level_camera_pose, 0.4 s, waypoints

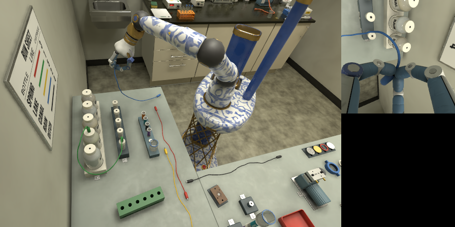R -195 564 760, -48 86 -14, -87 -46 17, 1, tips 0 -13 134, 1 2 133, -9 6 132. Base. Camera 1706, 10 74 66, 99 -13 0
R451641440452586486413454517001t500500500i500500500m500500500 B500500500

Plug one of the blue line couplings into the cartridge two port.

R455654419424563485442445559000t500509494i490493491m508495494
